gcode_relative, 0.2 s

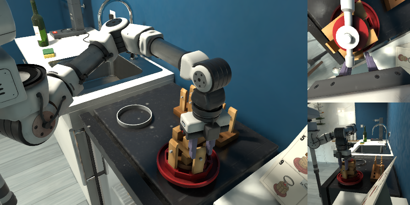R 563 -261 130, 1 0 -100, 91 -42 1, 37. Base. Camera 175 -510 568, 56 63 -54, 75 -67 0

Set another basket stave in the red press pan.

G4 P0
